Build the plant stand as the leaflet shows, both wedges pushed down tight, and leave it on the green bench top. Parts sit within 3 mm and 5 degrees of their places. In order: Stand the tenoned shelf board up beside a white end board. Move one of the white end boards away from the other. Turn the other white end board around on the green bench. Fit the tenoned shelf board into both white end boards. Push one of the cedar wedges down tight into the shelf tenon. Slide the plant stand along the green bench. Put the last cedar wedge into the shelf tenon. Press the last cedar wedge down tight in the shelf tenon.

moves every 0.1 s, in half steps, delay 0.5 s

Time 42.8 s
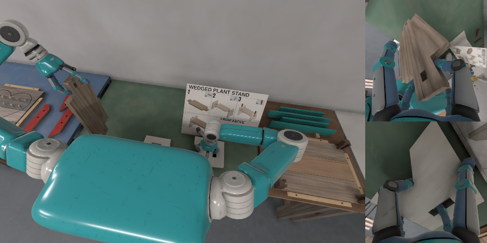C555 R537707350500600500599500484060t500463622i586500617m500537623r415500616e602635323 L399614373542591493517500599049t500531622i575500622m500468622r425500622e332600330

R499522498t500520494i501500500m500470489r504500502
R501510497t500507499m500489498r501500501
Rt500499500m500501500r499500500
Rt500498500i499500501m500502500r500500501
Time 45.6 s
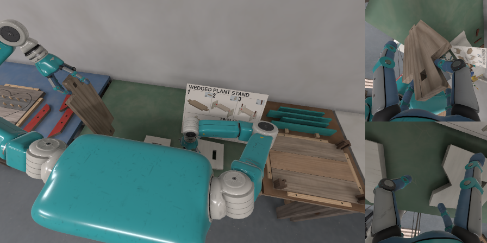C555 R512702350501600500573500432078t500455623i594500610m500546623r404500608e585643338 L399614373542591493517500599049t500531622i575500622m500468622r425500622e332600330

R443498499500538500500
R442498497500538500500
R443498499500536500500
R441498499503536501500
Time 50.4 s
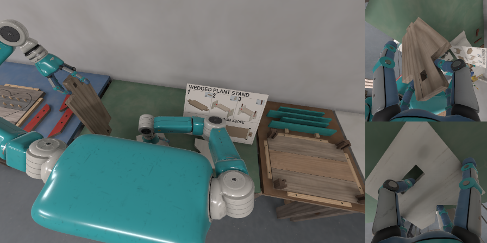C555 R465704354500600500540500408060t500463623i586500616m500537623r413500616e538651350 L399614373542591493517500599049t500531622i575500622m500468622r425500622e332600330

R501498508500464500500
R500500509501464502500
R500500509501464502500
R500500509500462500500
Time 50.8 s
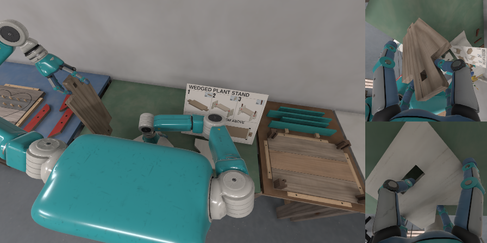C555 R465705357500600500567500425060t500463623i586500616m500537623r413500616e538648351 L399614373542591493517500599049t500531622i575500622m500468622r425500622e332600330

R500500509500462500500
R499500507500464500500
R501498508500464500500
R501498508500468500500
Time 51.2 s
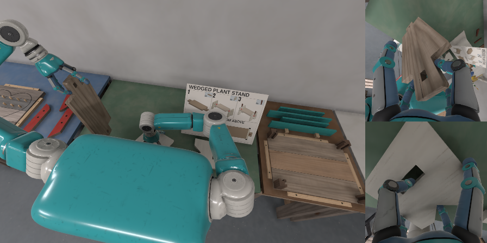C555 R465706359500600500584500446060t500463623i586500616m500537623r413500616e538646352 L399614373542591493517500599049t500531622i575500622m500468622r425500622e332600330

R501498506500474500500
R499498503500486500500
hold
hold
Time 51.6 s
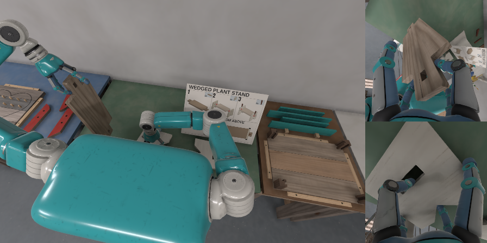C555 R465707361500600500595500468060t500463623i586500616m500537623r413500616e537644353 L399614373542591493517500599049t500531622i575500622m500468622r425500622e332600330

R501514497
R501532497
R499532498
R499522498t500521493i496500502m500470489r499500500
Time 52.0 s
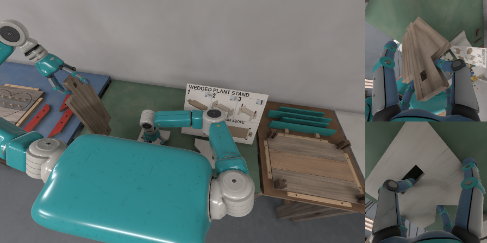C555 R465707362500600500599500483060t500463623i586500616m500537623r413500616e537643353 L399614373542591493517500599049t500531622i575500622m500468622r425500622e332600330

R499510498t500507499i499500501m500489498r500500501
Rt500499500i500500501m500501500r499500500
Rt500498500i499500501m500502500r501500500
Rt500497500i500500499m500502500
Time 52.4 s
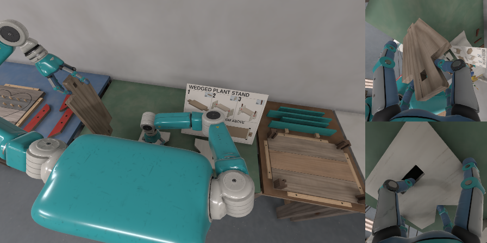C555 R465712362500600500599500483060t500463623i586500616m500537623r413500616e536645352 L399614373542591493517500599049t500531622i575500622m500468622r425500622e332600330

R501498497t500496500i499500500m500503500r501500500
Rt500496500i503500498m500504500r498500499
Ri507500495m500504500r493500495
Ri508500494m500502500r486500488
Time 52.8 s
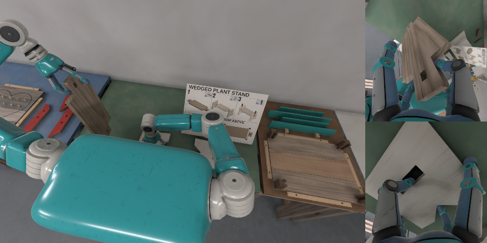C555 R465714362500600500599500483064t500462623i588500616m500539623r413500616e536646352 L399614372542591493517500599049t500531622i575500622m500468622r425500622e332600330

Rr491500492
L501494497
Rr497500497 L514494496499500498500
Rr498500498 L530496494
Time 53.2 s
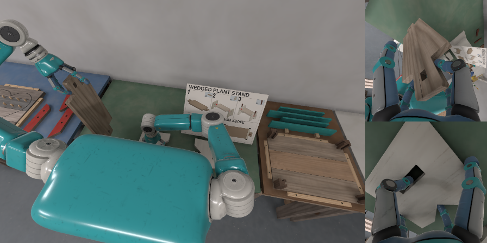C555 R465714362500600500599500483072t500457623i590500613m500543623r413500616e536646352 L399614372542591493517500599049t500531622i575500622m500468622r425500622e332600330

Rr498500498 L546496491500500496500
R499494498e502506499 L561496489499500492500
R499470498r498500498 L574496485498500490500
R504444498t500498500m500501500r498500498 L587494484500500489500
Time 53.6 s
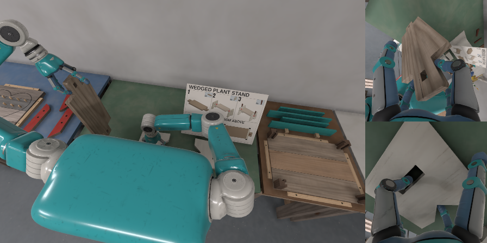C555 R465714362500600500599500483073t500457623i596500609m500544623r407500611e536646352 L400613372542590493517500599049t500531622i575500622m500468622r425500622e332600331

R523432497499506503500r498500498 L595494483500500489500
R546436491498516505500r498500498 L598496484499500487500
R575448487494526507500r498500498 L599496483497500488500
R597462482491532510500 L601494482497500488500
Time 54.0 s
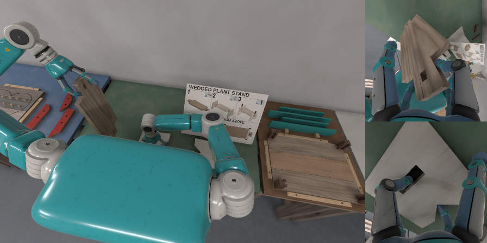C555 R465713362500600500599500483073t500457623i596500609m500544623r408500612e536647352 L410614371545589492517500599049t500531622i575500622m500468622r425500622e334602336

R609470479491536510500r496500497 L601496482499500487500
R609472479491536510500 L599496481499498487500
R605470481491536510500 L597494482499498487500
R605470481491536510500r497500497 L597494482499500487500
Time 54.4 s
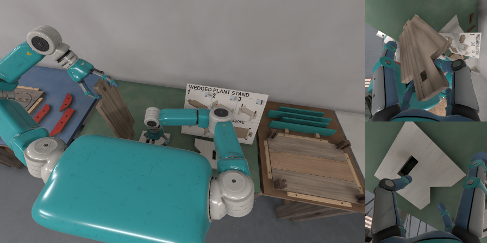C555 R474699361496600498596503472076t500455623i596500609m500544623r410500614e549641353 L433614367553584491517500599049t500531622i575500622m500468622r425500622e345605353

R607472480491536510500r497500497 L599496481499500487500
R607472480491536510500 L599496481499500487500
R604470479491536510500 L597496482500500489500
R604470479491536510500 L597496482500500489500
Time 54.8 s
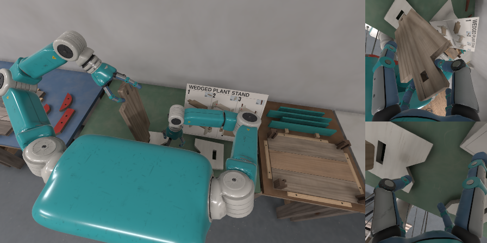C555 R497693357487599494585508447076t500455623i596500609m500545623r407500611e576640345 L455614363560579490516500599049t500531622i575500622m500468622r425500622e359605366

R604472479492536512500 L597496482499500487500
R604472479492536512500 L598496484499498487500
R605470481491536510500 L598496484499498487500
R605470481491536510500 L599496481499500487500
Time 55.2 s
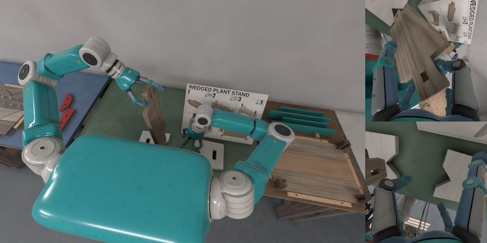C555 R518688354478597493569511428076t500455623i596500609m500545623r407500611e594637332 L474614360565575489517500599049t500531622i575500622m500468622r425500622e372605372

R603472481491536510500 L597498482497500488500
R603470481491536510500 L597500482499500487500
R605470481492536512500 L597502482499500487500
R603470481492536512500 L595504483499500487500
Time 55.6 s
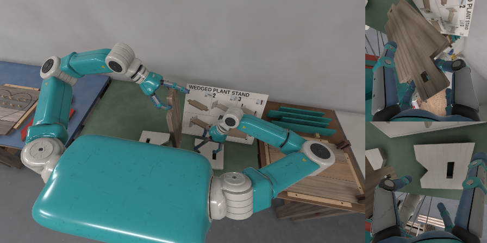C555 R543681349467594495543511410076t500455623i596500609m500545623r407500611e614625302 L499614356572568488516500599049t500531622i575500622m500468622r425500622e394603378

R603470481491536510500 L591504484499498487500
R600472480491536510500 L587506484500498489500
R591474483493532509500 L577506486499500492500
R574478485495526509500 L564504487499500492500
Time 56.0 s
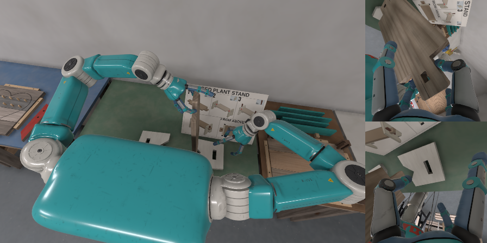C555 R563676346460591499519508402076t500455623i596500609m500545623r407500611e618614285 L518614353577563487517500599049t500531622i575500622m500468622r425500622e408603379

R540488491 L547502493499500492500
R512494497498504501500 L533500495
L518498497
L507496497501500497500
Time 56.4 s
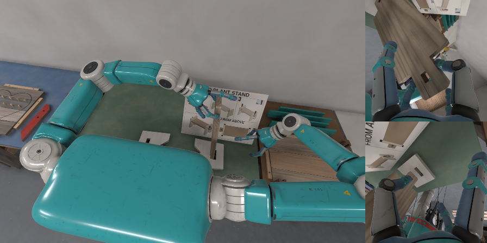C555 R586670342453588506492503400076t500455623i596500609m500545623r407500611e615600271 L538617350581557486516500599049t500531622i575500622m500468622r425500622e425605376

hold
hold
hold
hold
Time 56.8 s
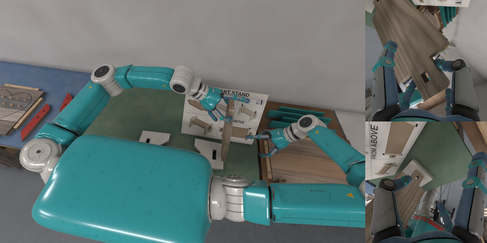C555 R593668341451587509483500401076t500455623i596500609m500545623r407500611e614596268 L548618348583554486517500599049t500531622i575500622m500468622r425500622e435607373

L503508492500498500500
L506520489
L505522491499498498500
L498516496
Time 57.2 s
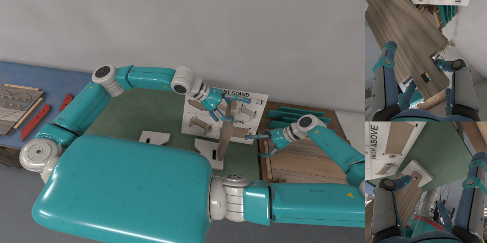C555 R593668341451587508483500401076t500455623i596500609m500545623r407500611e614596268 L548618348584553486517500599049t500531622i575500622m500468622r425500622e435607373

L483510501500500500500
L470504502
L460504504
L457506506
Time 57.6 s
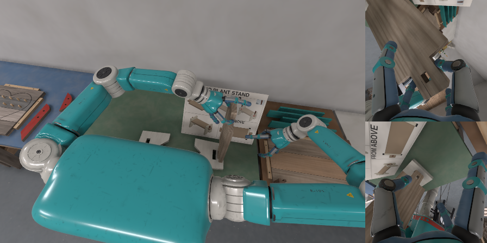C555 R593668341451587508483500401076t500455623i596500609m500545623r407500611e614596268 L549621347584553487516500599049t500531622i575500622m500468622r425500622e436608373

L450508506
L444510507
L438514507
L435516506e437512514
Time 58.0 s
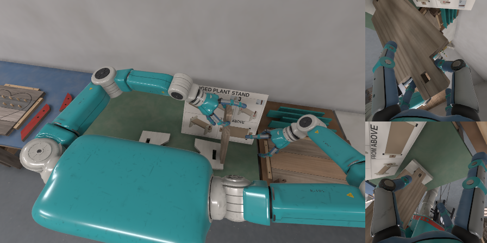C555 R593668341451587508483500401076t500455623i596500609m500545623r407500611e614596268 L544624348584553487515500599049t500531622i575500622m500468622r425500622e431611375

L440518507e439508511
Re500500500 L448516505e449512507
L468508503
L488500498
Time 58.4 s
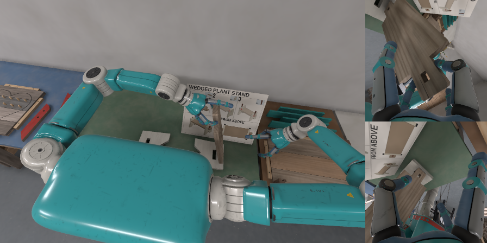C555 R593668341451587508483500401076t500455623i596500609m500545623r407500611e614596268 L532626350584553487515500599049t500531622i575500622m500468622r425500622e420614379

hold
hold
L488496503499500503500
L476496504
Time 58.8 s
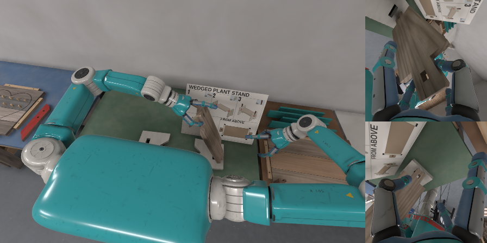C555 R593668341451587508483500401076t500455623i596500609m500545623r407500611e614597268 L522630351584553487515500599049t500531622i575500622m500468622r425500622e410615380

L471494504502500504500
L473496503502502506500
L477496501501502508500
L481498502500500509500
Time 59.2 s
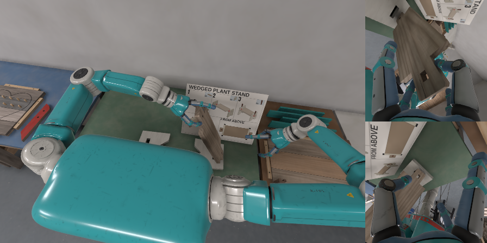C555 R593668341451587508483500401076t500455623i596500609m500545623r407500611e614596268 L520630351584553487515500599049t500531622i575500622m500468622r425500622e408616380

L487496501501500506500
hold
hold
hold
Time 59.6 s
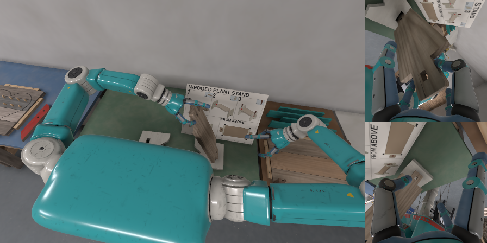C555 R593668341451587508483500401076t500455623i596500609m500545623r407500611e614596268 L515630352581557487516500599049t500531622i575500622m500468622r425500622e403615380

L519486494
L541476489
L558474488
L561478489
L554482490
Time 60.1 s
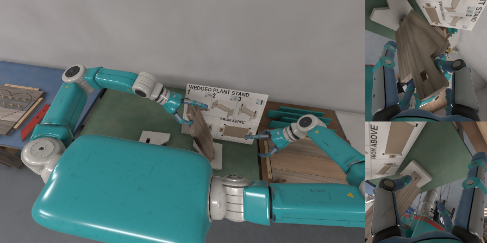C555 R593668341451587508483500401076t500455623i596500609m500545623r407500611e614596268 L513630353580559487516501599049t500531622i575500622m500468622r425500622e402614380

L552488490
L548492490
L540494491
L534496492
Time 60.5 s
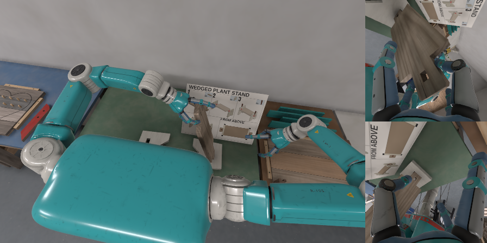C555 R593668341451587508483500401076t500455623i596500609m500545623r407500611e614596268 L521627351580559487516501599049t500531622i575500622m500468622r425500622e411611380

L530498494
L526500495502500499500
L524502494
L520502496
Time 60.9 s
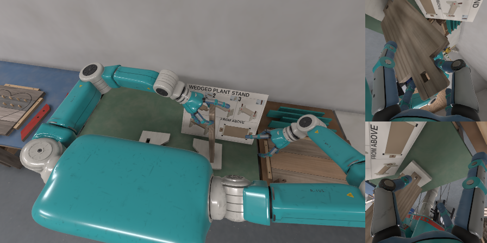C555 R593668341451587508483500401076t500455623i596500609m500545623r407500611e614596268 L534625349579559487516501599049t500531622i575500622m500468622r425500622e424609377

L515502495
L509500496
L503496497
hold
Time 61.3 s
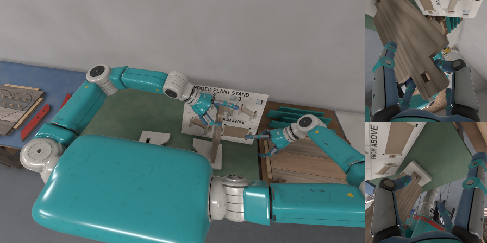C555 R593668341451587508483500401076t500455623i596500609m500545623r407500611e614596268 L540626348580559487516500599049t500531622i575500622m500468622r425500622e429609375

hold
hold
hold
L485498500
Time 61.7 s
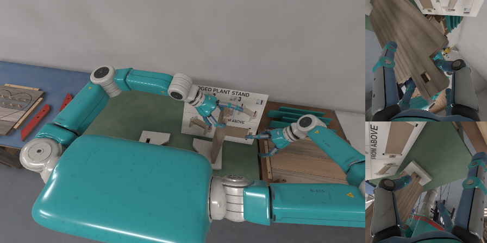C555 R593668341451587508483500401076t500455623i596500609m500545623r407500611e614596268 L544627348580559487516500599049t500531622i575500622m500468622r425500622e432609374

L471498504
L465496504
L463496505500498500500
L460494504499498503500e463488510
L456492504500500504500e466490508
L448492505501500506500e458492509
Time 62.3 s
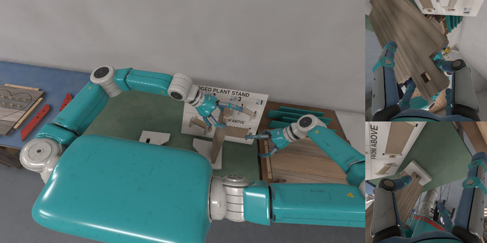C555 R593668341451587508483500401076t500455623i596500609m500545623r407500611e614596268 L542627348580559487516500599049t500531622i575500622m500468622r425500622e430610375

L439494509501500506500
L426496510501500508500
R499498498 L417498510502500510500
L410504513500500511500
